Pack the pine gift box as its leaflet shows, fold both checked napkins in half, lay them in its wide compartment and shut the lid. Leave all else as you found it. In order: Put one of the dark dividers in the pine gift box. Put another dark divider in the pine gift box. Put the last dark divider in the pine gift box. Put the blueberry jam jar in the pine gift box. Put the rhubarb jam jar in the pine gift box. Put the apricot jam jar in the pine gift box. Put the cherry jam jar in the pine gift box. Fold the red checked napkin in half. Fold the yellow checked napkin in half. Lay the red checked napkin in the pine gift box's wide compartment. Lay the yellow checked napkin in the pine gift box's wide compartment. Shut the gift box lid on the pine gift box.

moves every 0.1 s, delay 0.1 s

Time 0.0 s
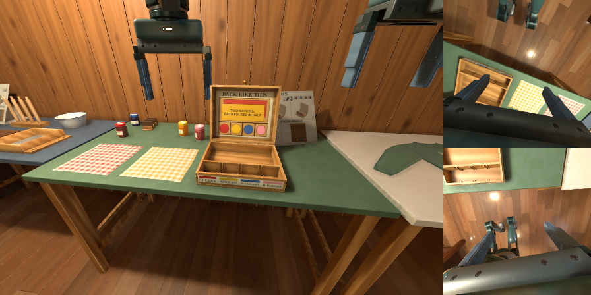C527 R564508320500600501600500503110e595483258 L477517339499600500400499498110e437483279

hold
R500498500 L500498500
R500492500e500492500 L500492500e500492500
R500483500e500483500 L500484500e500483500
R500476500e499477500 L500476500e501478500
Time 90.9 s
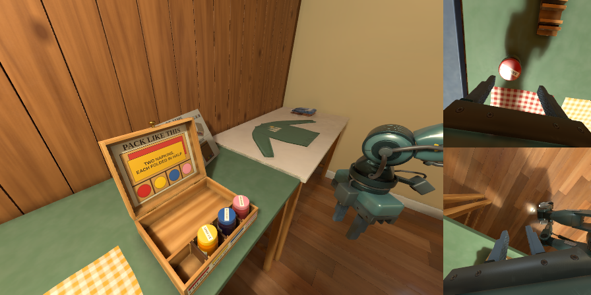C527 R570585312500600500502500400036e616503259 L317596256501600500571499570088e369541200

L494500498500498501500
hold
hold
L497508501
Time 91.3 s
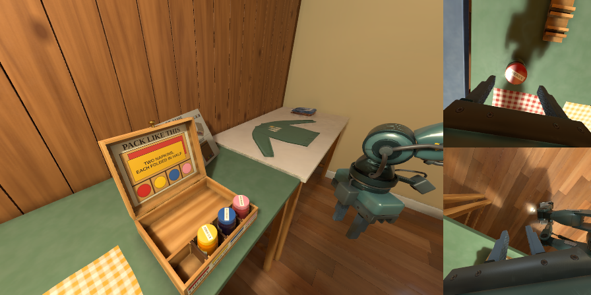C527 R570585312500600500502500400036e615503259 L314596255500600500569500573088e368541202

L494517502
L494525503
L496527502
L498524501
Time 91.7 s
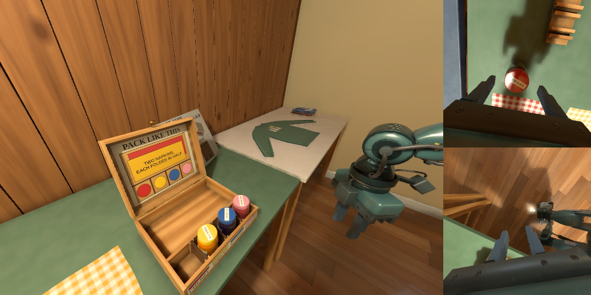C527 R570585312500600500502500400036e616503259 L312605256500600500569500573088e367542205

L499519500
L500511500
L500504500
L500500500
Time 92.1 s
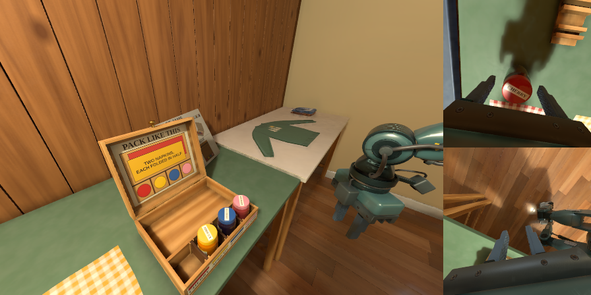C527 R570585312500600500502500400036e616503259 L312610256500600500569500573088e367542205

L500500500500500500460
L500500500500500500460
L500500500500500500460
L500500500500500500460
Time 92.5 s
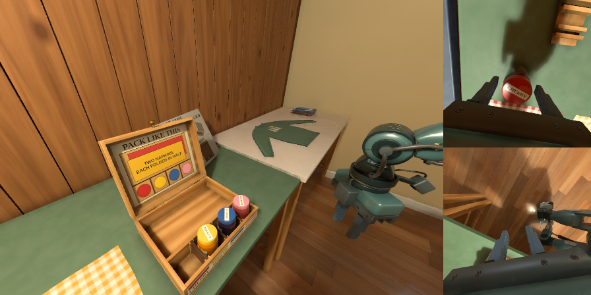C527 R570585312500600500502500400036e615503259 L312610256500600500569500573066e367542206

L500500500500500500460
L500500500500500500460
L500500500500500500490
L500499500500500500490
L500499500500500500490
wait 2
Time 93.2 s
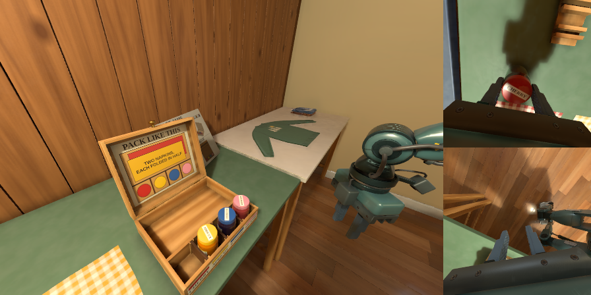C527 R570585312500600500502500400036e616503259 L312610256500600500569500573056e367542205

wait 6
L506488503500502500500
L514477506500505500500e504499490
L530475513500510500500e505499487
L543480519500515500500e507499484
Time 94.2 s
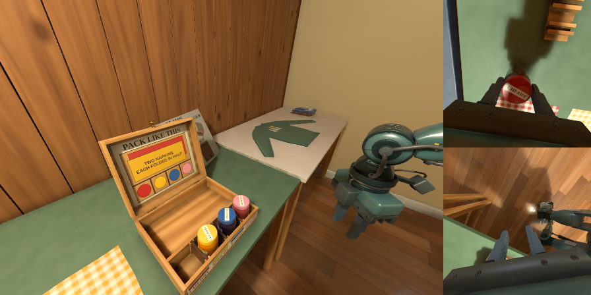C527 R570585313500600500502500400036e616503259 L318604258500600500574500567056e368542202

L551487522500518500500
L552490523500518500500
L553494522500518499500
L554495523500518499500e500501500
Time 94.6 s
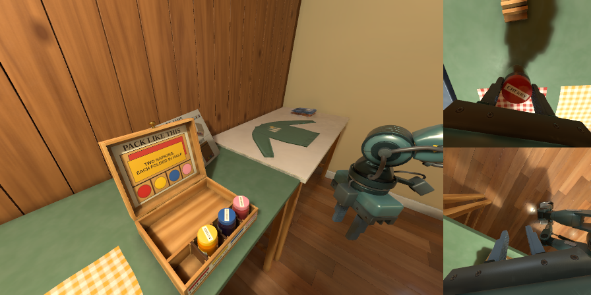C527 R570586312500600500502500400036e616504259 L339600267499600500589501547056e370541198

L554494523500518499500e498504504
L553493524500518499500
L553494524500518499500
L553494524500519499500
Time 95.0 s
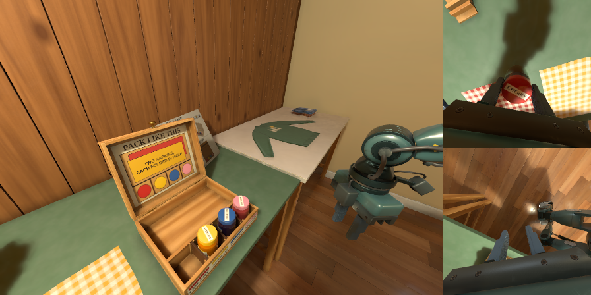C527 R570585312500600500502500400036e616503259 L361598276500600500597500522056e369542201

L553493523500519500500
L553493523500518500500e490504528
L553493522500518499500e490505533
L552493523500518499500e489506537
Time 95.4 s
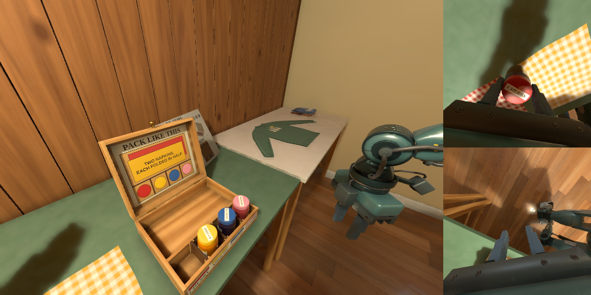C527 R570585312500600500502500400036e616503259 L383595285500600500600500496056e365542212

L552493522500518500500
L553494522500518500500
L554495520500518499500
L554496519500518499500
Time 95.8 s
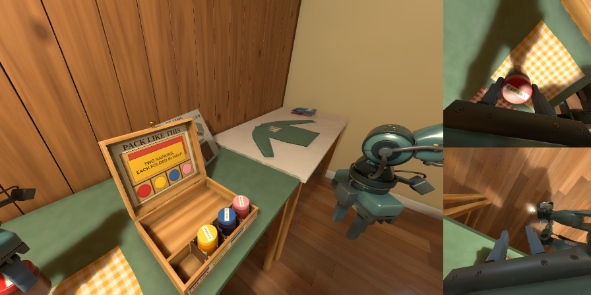C527 R570585312500600500502500400036e616503259 L405593294500600500595500470056e362544232

L554496518500518500500
L554495518500518500500
Re500500500 L554494517500518500500e516500562
L555494515500518500500e521498561
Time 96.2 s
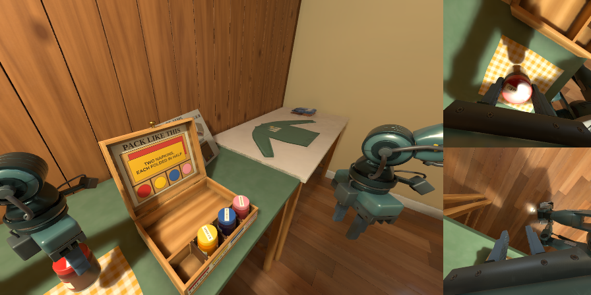C527 R570585312500600500502500400036e616503259 L428591301500600500584500446056e367546258

L555494513500518500500e527499559
L556494511500518499500e531499556
L556494510500518499500e537497552
L556495509500518499500e541496548
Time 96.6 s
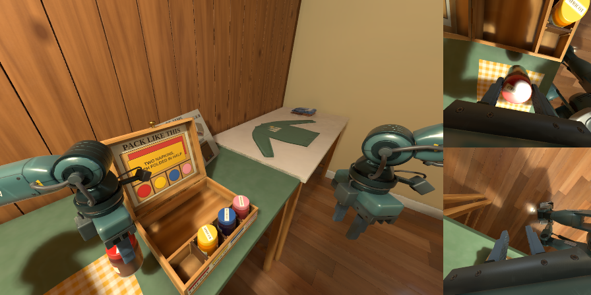C527 R570585312500600500502500400036e615503259 L451589305500600500568500426056e381545282

L556498508500518500500
L553502507501517500500
L543507505501514499500
L530511503500509499500
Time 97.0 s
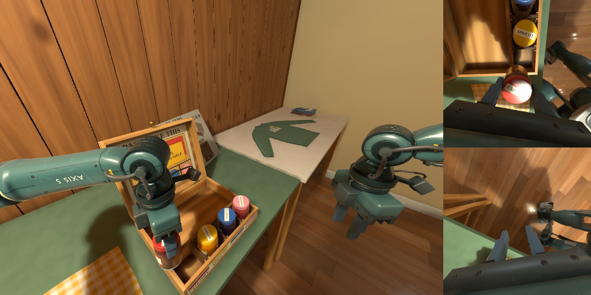C527 R570585312500600500502500400036e615503259 L471589308499600500550500413056e395544295

L515509502500505500500
hold
hold
hold
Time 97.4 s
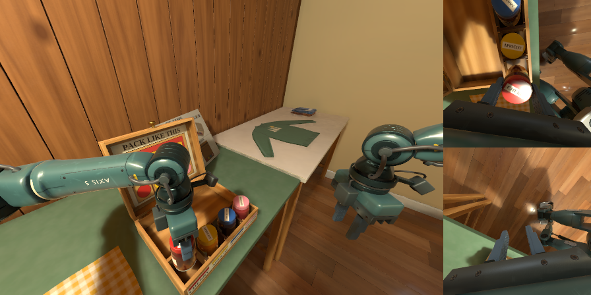C527 R570585312500600500502500400036e615503259 L477592308500600500544500410056e402546300

hold
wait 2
L500500500
hold
hold
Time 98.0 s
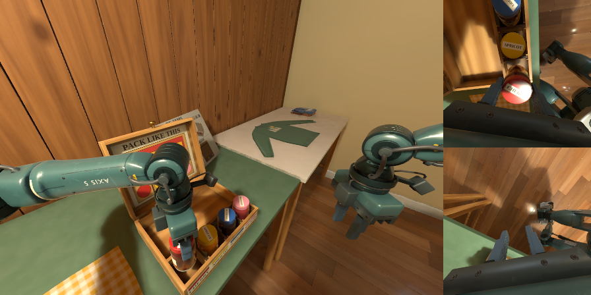C527 R570585312500600500502500400036e615503259 L477593308500600500544500410056e402546299

hold
L502510501
L503521502
L502529502
L501529501
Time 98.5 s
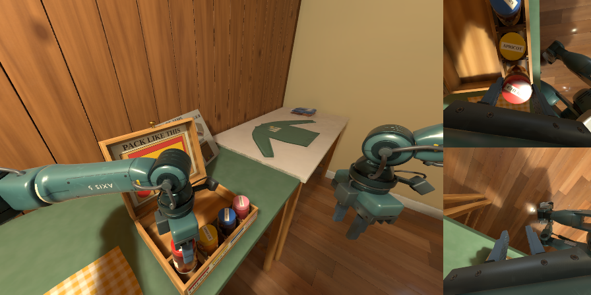C527 R570585312500600500502500400036e615503259 L478599309500600500544500410056e403550300

L500525499
L500519499500500500518
L500510500
hold
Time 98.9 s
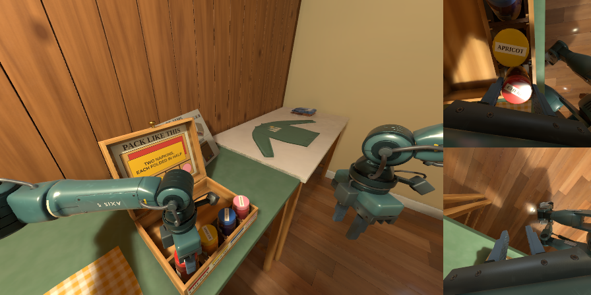C527 R570585312500600500502500400036e615503259 L478608309500600500544500410059e403554299

hold
hold
hold
R508507490500497500500 L500487500
R516514479500494500500 L498475500500500500462
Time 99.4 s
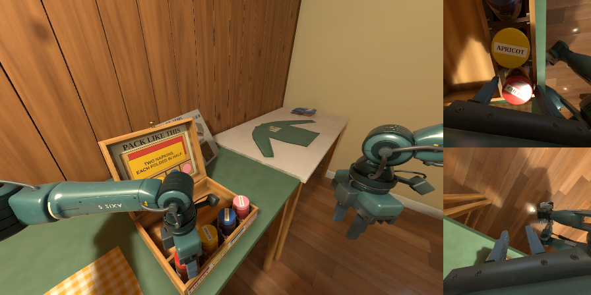C527 R570585312500600500503500400036e617504258 L478608309500600500544500410074e403554299

R523520469500491500500 L487471502500503500500
R526523465500490500500 L474475505500505500500
R524523465500490500500e522534458 L465483508500507499500
R522521468500490500500e508509463 L462492508500508500500
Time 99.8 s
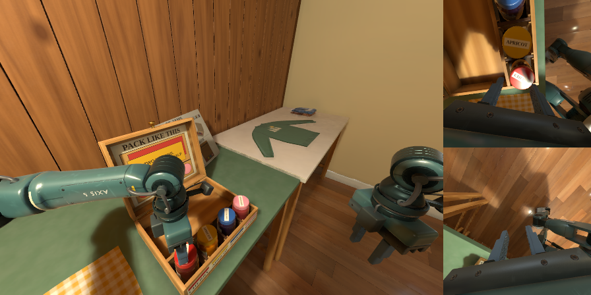C527 R580594300499600500515500401036e627518242 L470597311500600500540500408046e395549295

R523520469500491499500e496484467 L459498508500509500500
R527522465500490499500 L453497509500510500500
R528525462500489500500 L447494510500512500500
R521525468500488500500 L444492510500512500500
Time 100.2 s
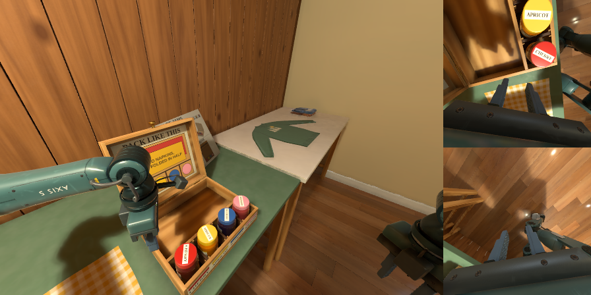C527 R590603286500600501529501404036e624510229 L452596314501600500527500404036e381548282

R509521480499489499500 L444493510500513500500
R488508504 L445494511500513501500
R472494525499500500500 L448494511500512501500e483494471
R472489529 L462495508500508500500
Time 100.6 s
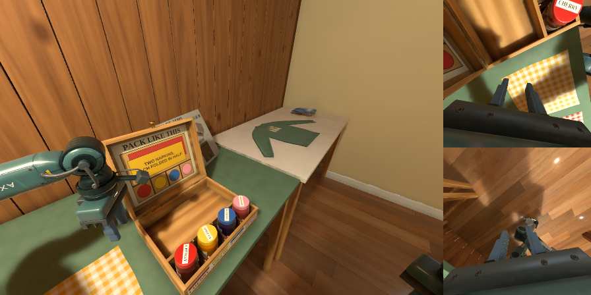C527 R590609282500600500541500409036e626515233 L429592319500600500509500400036e372546268

R480491522500502500500 L479497504500505500500
R485494516500502500500 L489499502
R486494516500502500500 L490499502500502501500
R485494516500502500500 L489499502500502500500
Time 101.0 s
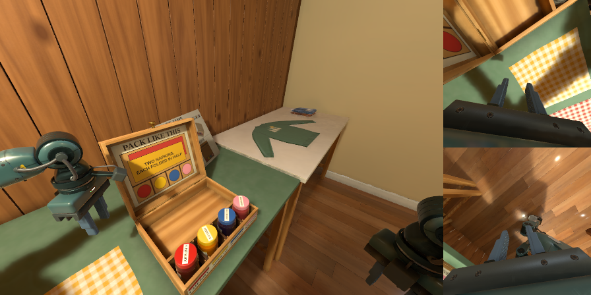C527 R582606290500600500538500408036e630527238 L421592321500600500503500400036e370546265

R486494515500503500500e501595515 L492499502500502500500
R487494515e490594520
R486493515500501500500e484567526
R485494515500501499500e483540530
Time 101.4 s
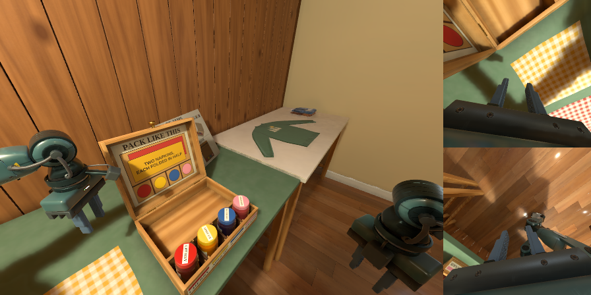C527 R577603297499600500535500406036e630560245 L417591322500600500501500400036e369546264

R485494515500502499500
R483493517
R476490524500503500500e479514541
R468487531500504500500e477500550
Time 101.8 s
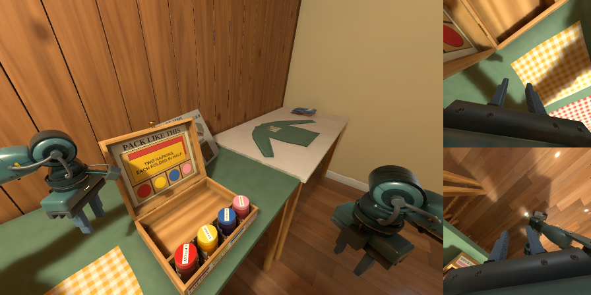C527 R569600304500600500532500405036e621575262 L417591322500600500501500400036e369546264

R460486533500505500500e475489554
R455486530501505500500e470486553
R450488524501505500500e467486549
R446491518501505500500e464482545
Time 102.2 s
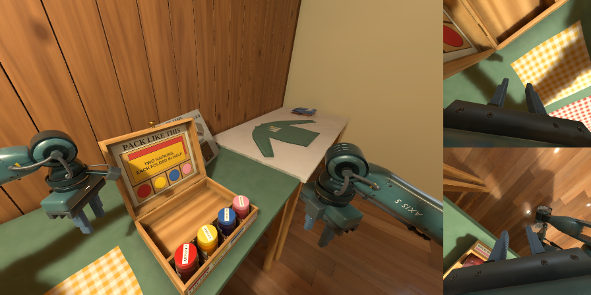C527 R555595316500600499526499403036e612571279 L417591322500600500501500400036e369546264

R443494510500505500500e465478540
R442497505500505500500e466475535
R442499501500506501500e464473531
R442499499501506501500e461471528
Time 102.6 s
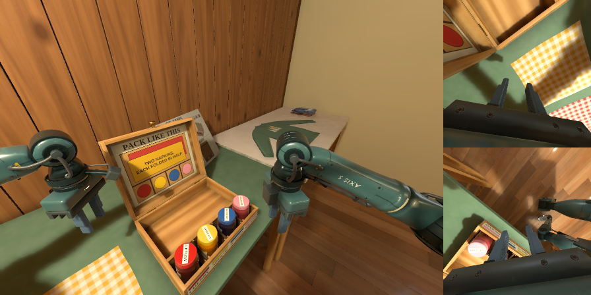C527 R529592322501600499518499402036e594560300 L417591322500600500501500400036e369546264

R442499498501505501500e458468525
R441499499500505501500e452473522
R441499500500505501500e450483517
R441499499500505501500
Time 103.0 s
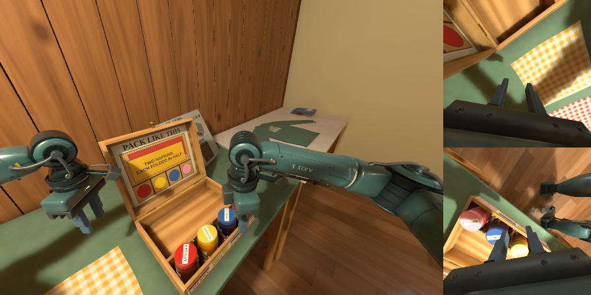C527 R505592322501600500510500400036e574549310 L417591322500600500501500400036e369545264

R442499499500505501500
R443499499500505501500
R452499500501504500500
R463499499501503500500
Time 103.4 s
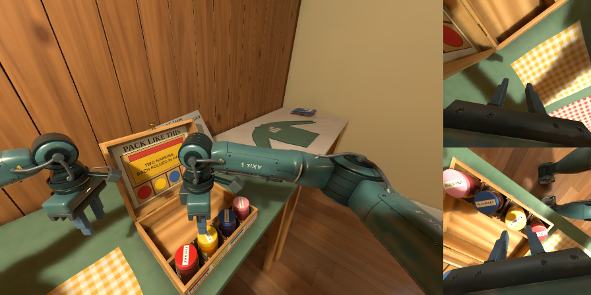C527 R481593322500600499503499400036e552549312 L417593322500600500501500400036e369546264

R479500500
hold
R500500500500500501500
hold
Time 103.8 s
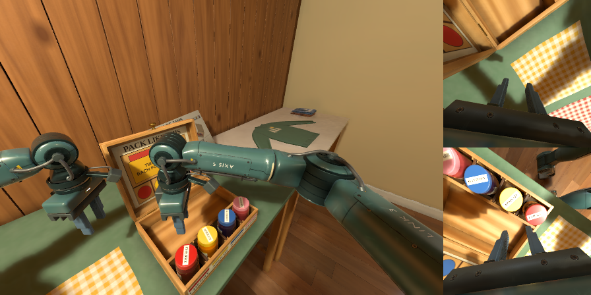C527 R474593322501600500501500400036e547548312 L417592322500600500501500400036e369546264

hold
B499502505
B496504515
B493507527
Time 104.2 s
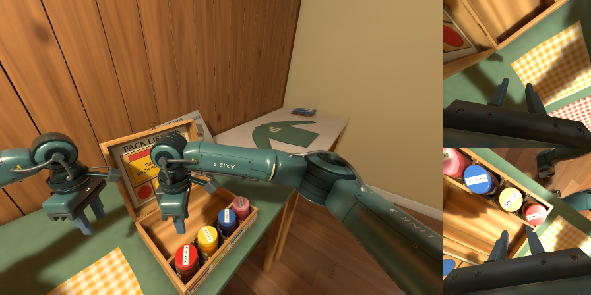C527 R474593322500600500501500400036e547548312 L417592322500600500501500400036e369546264

B490510539
B488514550
B486516560
B484518567
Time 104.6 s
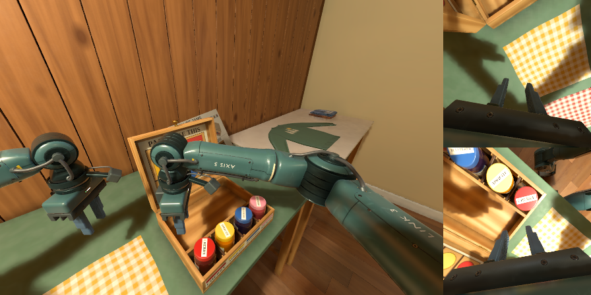C527 R474593322500600500501500400036e544549312 L417592322500600500501500400036e367546260

B482519574
B480520578
B480520581
B480520582
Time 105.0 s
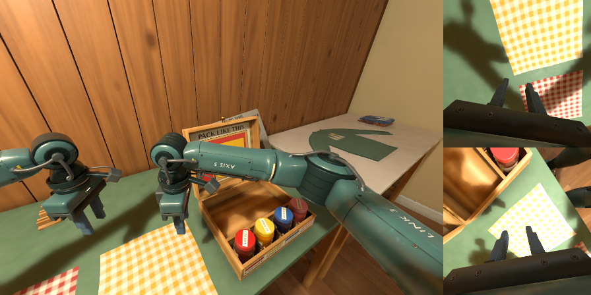C527 R474593322500600500501500400036e543548312 L417592322500600500501500400036e367546259

B480520581
B480520579
B482519573
B484517567
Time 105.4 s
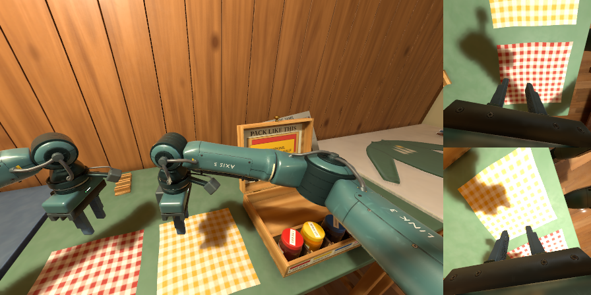C527 R474593322500600500501500400036e544548312 L417592322500600500501500400036e367546260

L501500500 B486515559
B488513550
B491511539
B493508528
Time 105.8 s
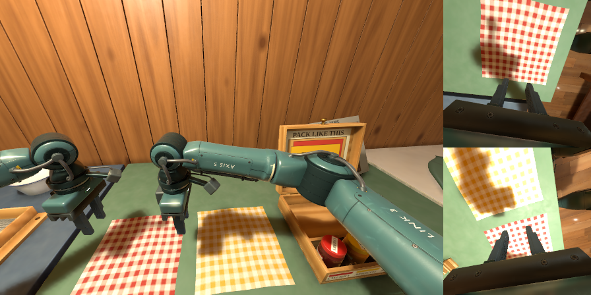C527 R474593322500600500501500400036e546548312 L418592322500600500501500400036e368546262

B496504516
hold
hold
hold
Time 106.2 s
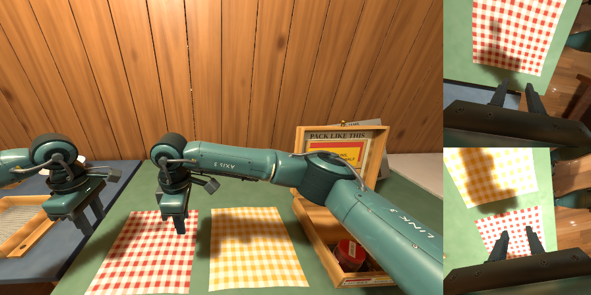C527 R474593322500600500501500400036e547548312 L417592322500600500501500400036e369546264

hold
hold
R500512504 L500513504
R499526508 L499527508
